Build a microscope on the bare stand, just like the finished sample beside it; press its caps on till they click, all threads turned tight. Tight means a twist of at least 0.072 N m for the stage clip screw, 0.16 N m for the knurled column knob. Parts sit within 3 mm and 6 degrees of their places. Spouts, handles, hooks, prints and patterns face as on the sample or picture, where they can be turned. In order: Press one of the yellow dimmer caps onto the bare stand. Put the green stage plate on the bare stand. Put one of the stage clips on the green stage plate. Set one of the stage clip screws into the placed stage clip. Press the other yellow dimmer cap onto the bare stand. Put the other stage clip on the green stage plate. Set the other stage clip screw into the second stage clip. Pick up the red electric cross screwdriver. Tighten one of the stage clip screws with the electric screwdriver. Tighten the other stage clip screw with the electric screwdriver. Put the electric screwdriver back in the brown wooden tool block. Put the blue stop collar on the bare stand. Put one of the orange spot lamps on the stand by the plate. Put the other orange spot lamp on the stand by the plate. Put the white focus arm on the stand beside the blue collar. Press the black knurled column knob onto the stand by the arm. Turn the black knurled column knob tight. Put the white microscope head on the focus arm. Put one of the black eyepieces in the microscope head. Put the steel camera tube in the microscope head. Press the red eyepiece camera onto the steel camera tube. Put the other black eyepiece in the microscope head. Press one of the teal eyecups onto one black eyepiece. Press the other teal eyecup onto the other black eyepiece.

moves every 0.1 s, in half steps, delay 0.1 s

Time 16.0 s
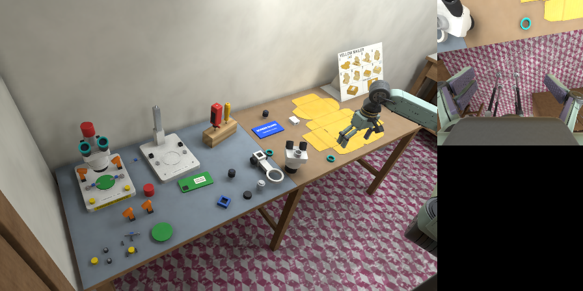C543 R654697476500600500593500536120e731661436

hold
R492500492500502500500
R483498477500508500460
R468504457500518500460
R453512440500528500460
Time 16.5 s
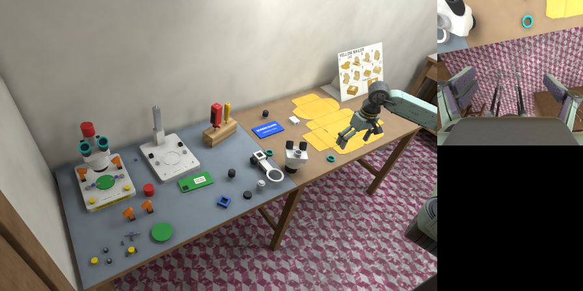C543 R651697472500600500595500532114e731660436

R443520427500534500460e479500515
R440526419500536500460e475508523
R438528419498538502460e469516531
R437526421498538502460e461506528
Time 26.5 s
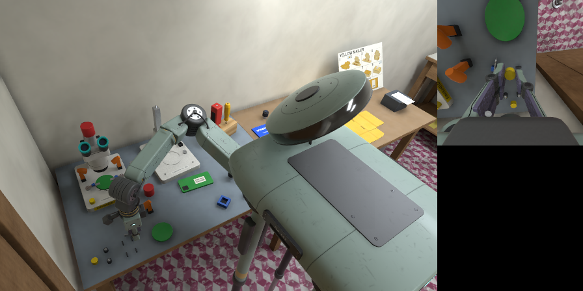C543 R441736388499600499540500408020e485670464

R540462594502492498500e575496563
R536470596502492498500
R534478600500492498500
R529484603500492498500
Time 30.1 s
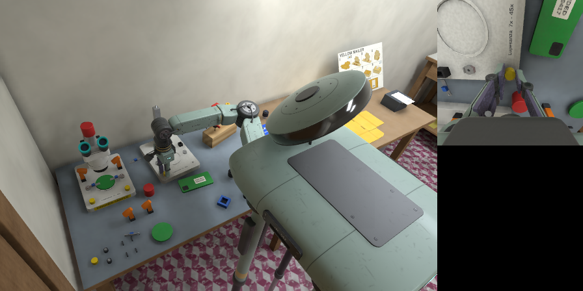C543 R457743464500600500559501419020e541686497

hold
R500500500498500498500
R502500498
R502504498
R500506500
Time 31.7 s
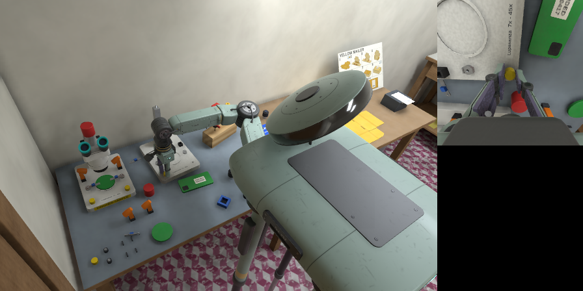C543 R457743464500600500559500419020e541686497

hold
R500506498
hold
R498506498
R496506498
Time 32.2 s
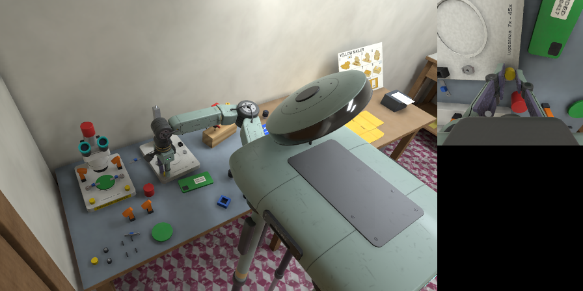C543 R457743464500600500559500419020e541686497

R496506500
R496506502
hold
R496506504
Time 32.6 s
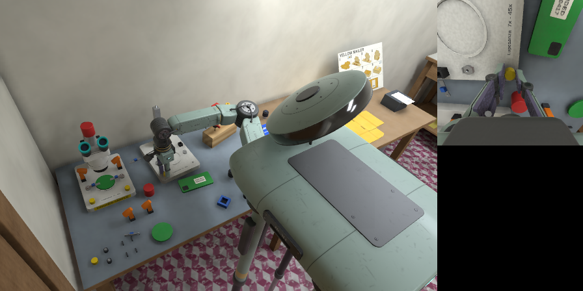C543 R457743464501600500559499419020e540686497

R498506506
hold
R500506506
R502506506
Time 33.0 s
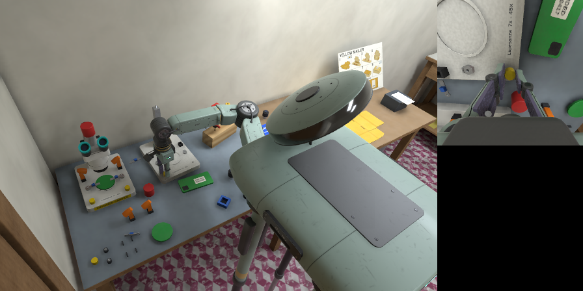C543 R457743464501600499559499419020e540686497

R504506506
R506506506
R506506502
R506506500
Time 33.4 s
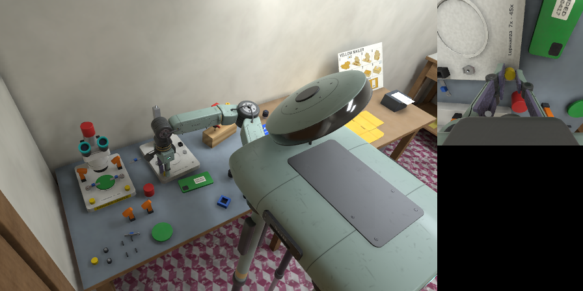C543 R457743464500600499559499419020e541686497

R506506498
R504506496
R502506494
R500506492
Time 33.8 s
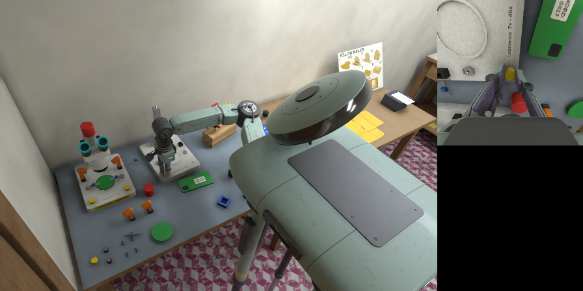C543 R457743464500600500559500419020e542686497

R498506492
R496506494
R494506494
R492506496
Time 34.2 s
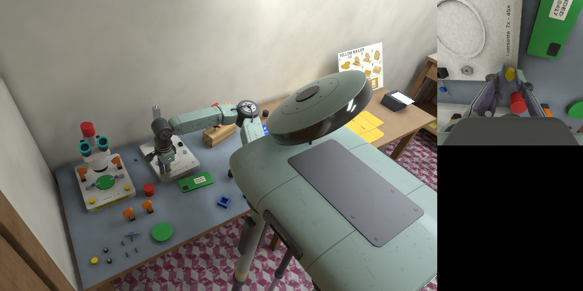C543 R457743463501600500558500419020e541685497

R492506498
R492506502
R494506504
R494506506
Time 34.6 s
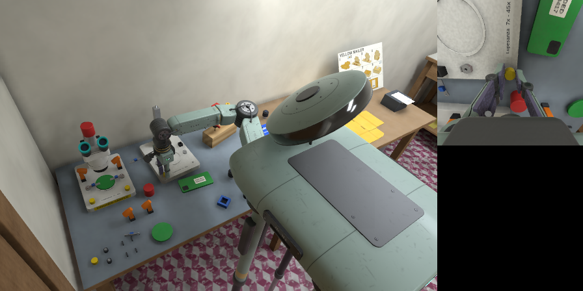C543 R456743463501600500559499419020e539685497

R496506508
R496506510
R497506512
hold
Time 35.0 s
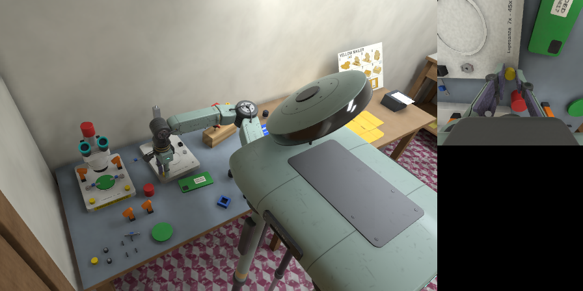C543 R456743463501600499559499419020e539686497

R501506512
hold
R504506510
R506506508
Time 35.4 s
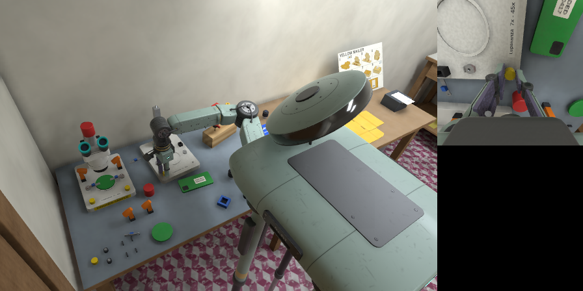C543 R456743465500600499559499419020e540686497

R506506506
R506506502
R506506502
R508506500
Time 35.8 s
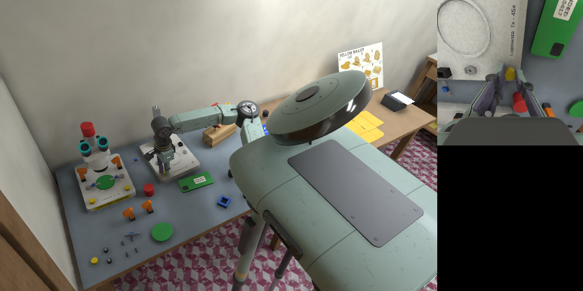C543 R457743465500600499559500419020e541686497

R508506498
hold
R506506496
R504506494
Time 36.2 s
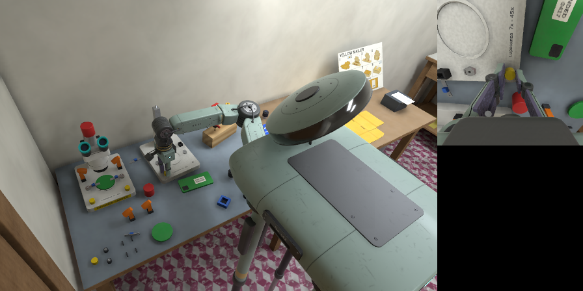C543 R457743465500600500559500419020e542686497

hold
R502506496
R502506494
R500506492
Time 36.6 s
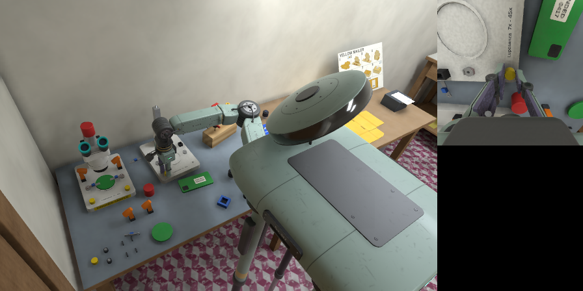C543 R458743464500600500558500419020e542685497

hold
R500506496
R500506500
hold
hold
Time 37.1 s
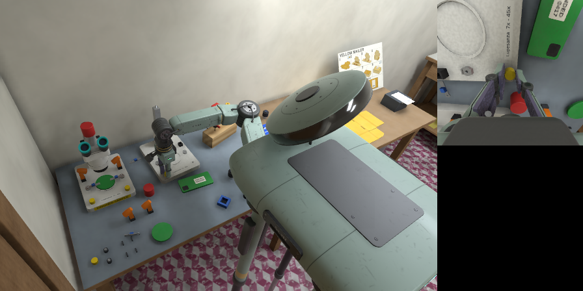C543 R458743464500600500559500419020e541685497

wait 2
R498506500
R496506498
R496506496
R494506498
R492506496
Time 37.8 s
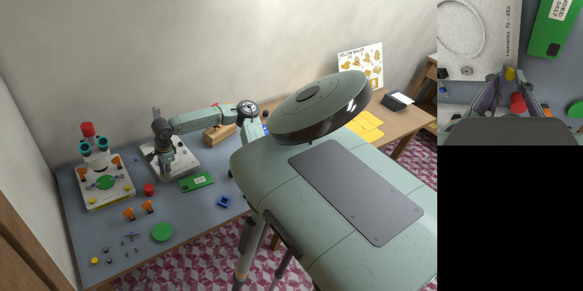C543 R458743464501600500558500419020e541685497

R492506496
R492506498
hold
R494506500
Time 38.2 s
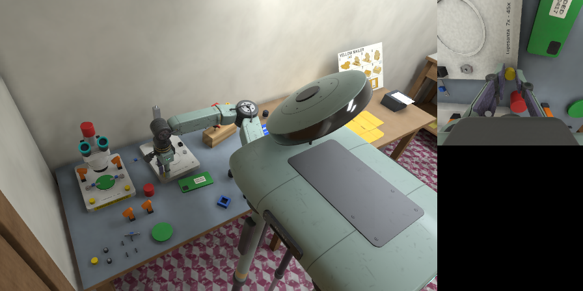C543 R457743463501600500558499419020e540685497

R494506502
R494506504
R496506506
R496506506
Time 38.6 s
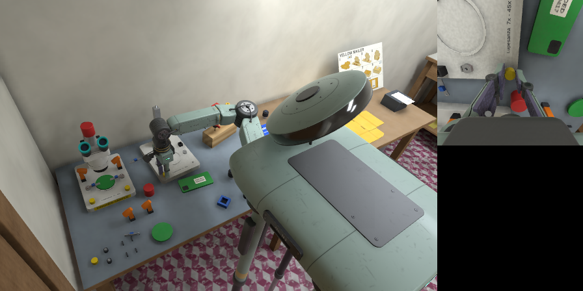C543 R456743463501600499559499419020e539685497

R496506508
R496506510
R497506512
R499506512
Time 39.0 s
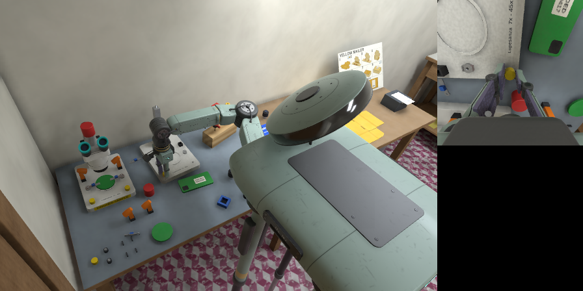C543 R456743464501600499559499419020e539685497

R502506510
R504506510502502500500
R506506508
R506506506
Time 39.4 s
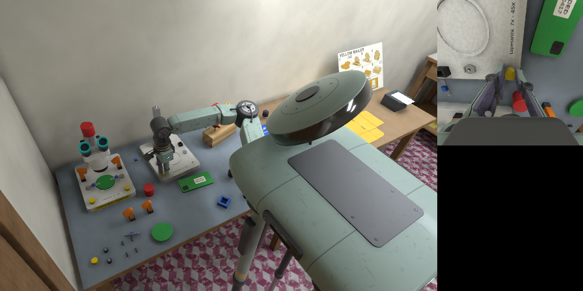C543 R456743465500600499559499419020e540686497

R506506504
R508506502
R508506500
R506506498
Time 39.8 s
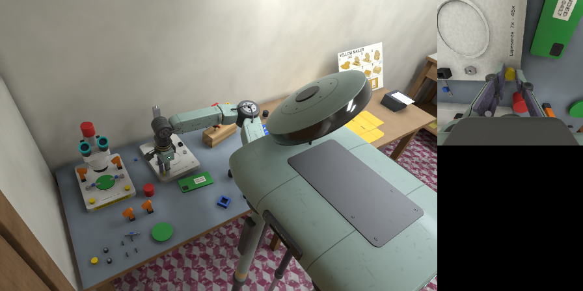C543 R457743465500600500558500419020e542686497

R506506496
R504506494
R502506492
R500506492
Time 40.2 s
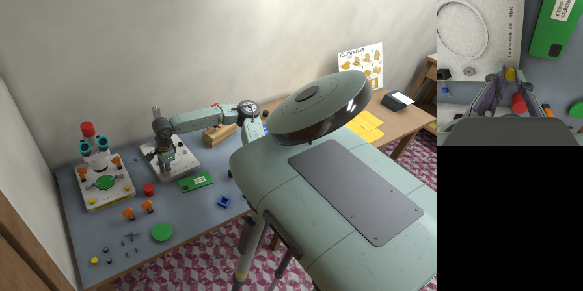C543 R457743465500600500558500419020e542685497

R498506494
R496506496
R498506500
hold
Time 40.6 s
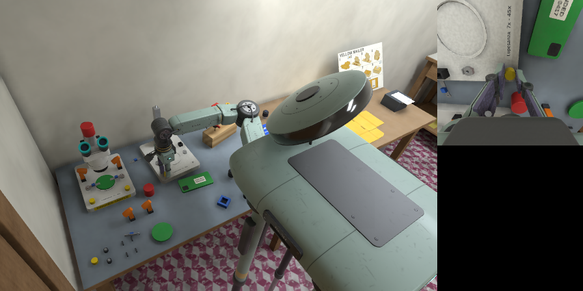C543 R457743464501600500558500419020e541685497

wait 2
R500506502500502500500
R498506502500504500500
R496506500500504500500
R496506502500500500500
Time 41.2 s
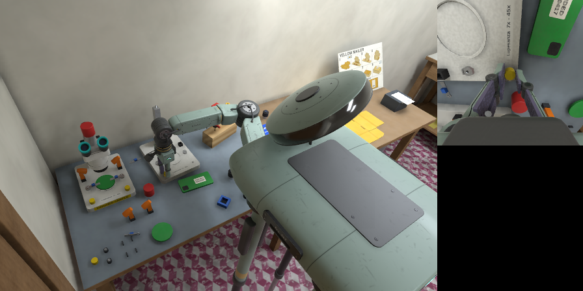C543 R457743464501600500557500418020e541685497

R496506502500494500500
R494506502
hold
R494506504500504502500
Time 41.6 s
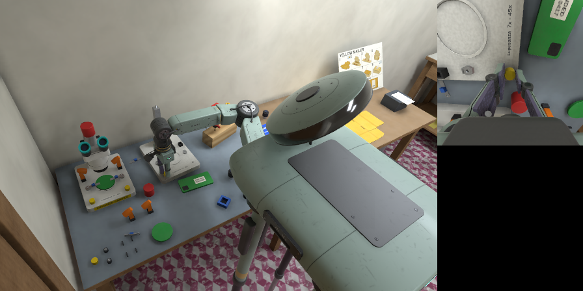C543 R457743464501600500559499419020e540685497

R496506502500506502500
hold
R498506504500496500500
R498506504500492500500
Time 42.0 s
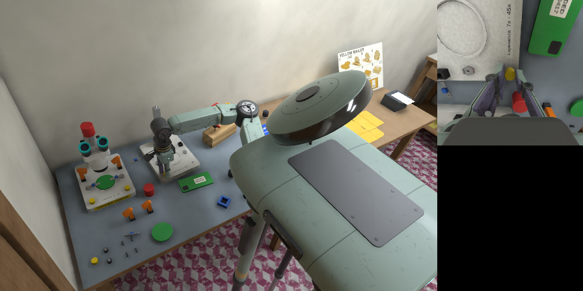C543 R457743464501600500557499418020e540685497

R500506502500496502500
R500506502500504502500
R500506502500508500500
R502506500
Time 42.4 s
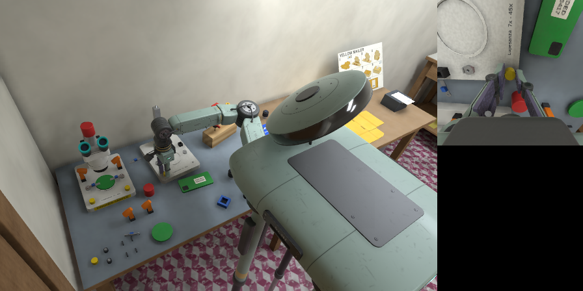C543 R457743464500600499557499418020e541685497

R502506500500498500500
R502506500500494500500
hold
R502506498500502498500
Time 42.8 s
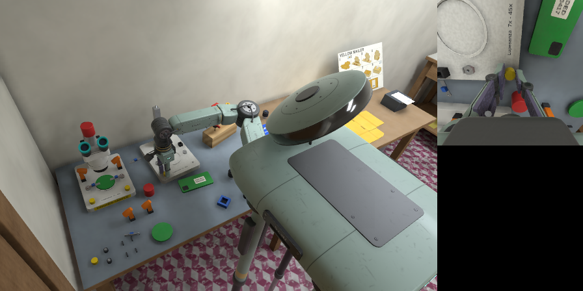C543 R457743464500600500559500419020e541685497

R502506498500506498500
hold
R500506498500500498500
R500506498498494498500
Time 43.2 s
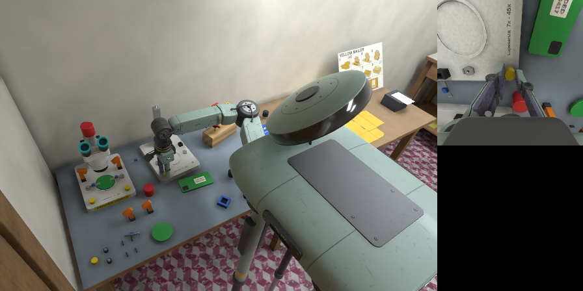C543 R457743464500600500557500418020e540685497

R500506500498494500500
R500506500498498500500
R498506500500506500500
R500506502
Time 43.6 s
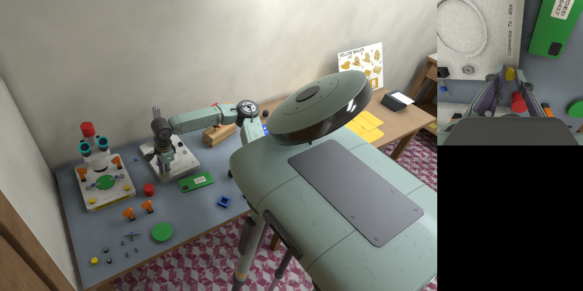C543 R457743464500600500558499419020e541685497

R500506502500502500500
R500506502500496500500
R502506504500494500500
hold
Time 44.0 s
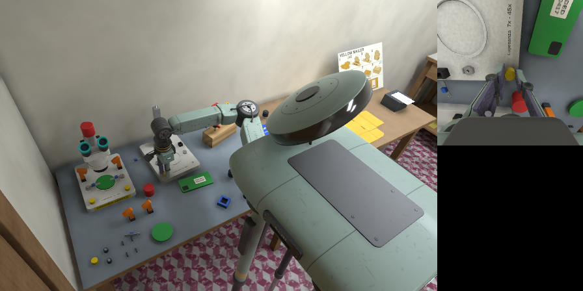C543 R457743464500600500559500419020e541685497

R504506502500504500500
R502506500500508498500
R504506500500504498500
R504506500500496498500
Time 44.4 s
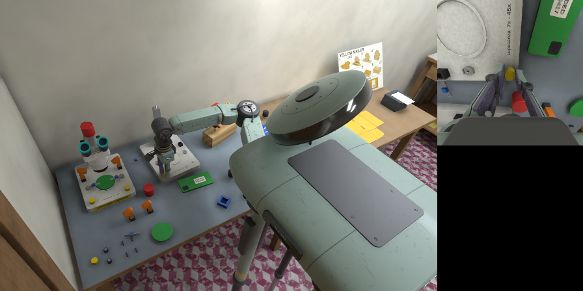C543 R457743464500600500557500418020e541685497

R502506500500494498500
R500506498
R500506496500502500500
R500506498500506500500
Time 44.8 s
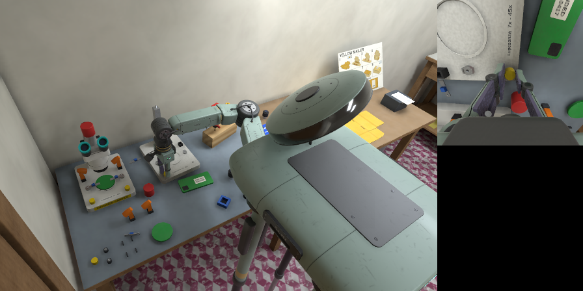C543 R457743464501600500559500419020e541685497

R496506498
R496506498498500498500
R494506498498494500500
hold
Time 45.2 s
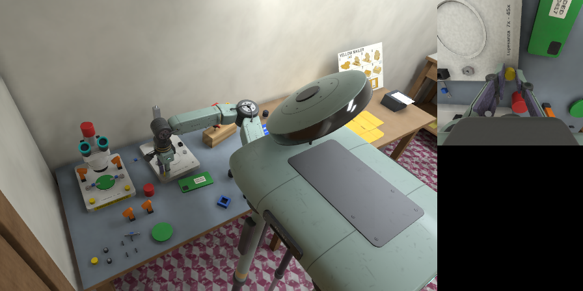C543 R457743464501600500557500418020e540685497

R494506500500500502500
R494506502500506502500
R494506504
R496506506498500500500
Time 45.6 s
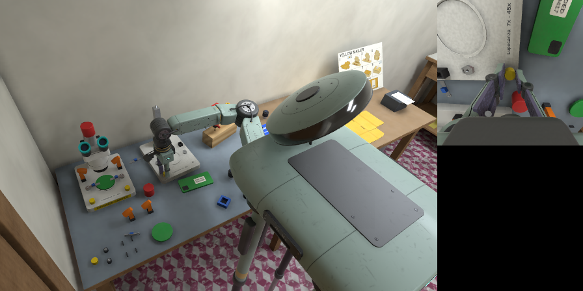C543 R456743464501600500556500417020e540685497

R498506506500494500500
R500506508500494502500
R502506508502498502500
R504506508502506500500
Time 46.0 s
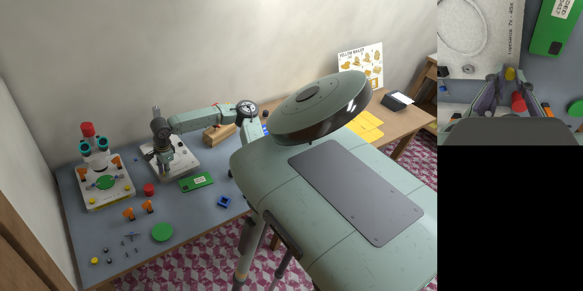C543 R456743464500600499559499419020e541685497

R504506508502508500500
R506506506500502500500
R508506502500496498500
R506506500502494498500
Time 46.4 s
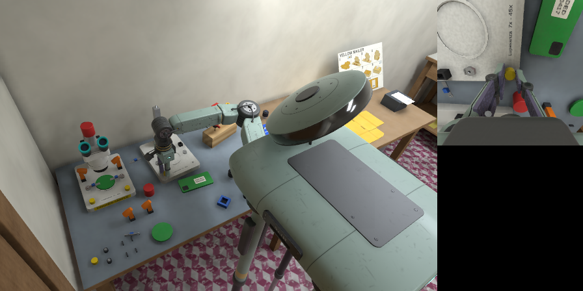C543 R457743465500600499557500418020e541685497

R506506498
R504506496500504498500
R502506494498508498500
R500506494
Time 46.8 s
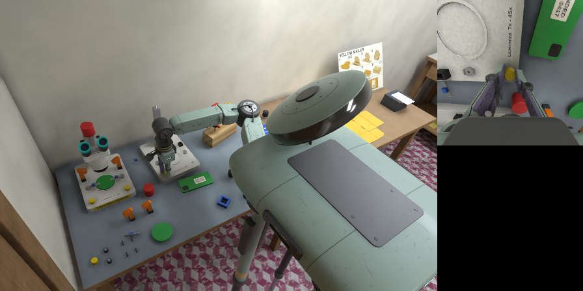C543 R458743464500600500557500418020e542685497

R500506494498498498500
R500506494
hold
R500506496498498500500
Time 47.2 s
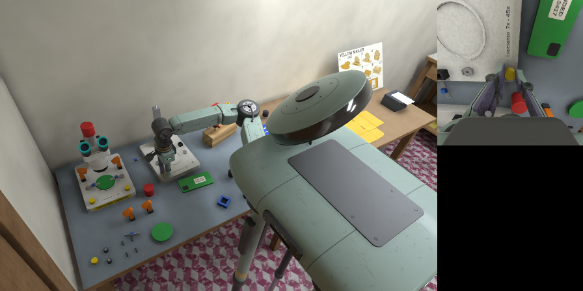C543 R458743464501600500557500418020e541685497

hold
hold
R496498502
R494494506
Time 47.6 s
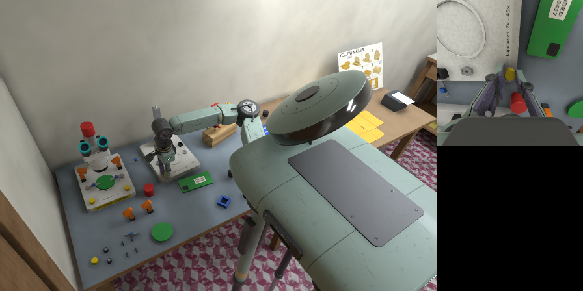C543 R458743464501600500558500419020e541685497

R489494512
R489496512
R494500508
R498500504
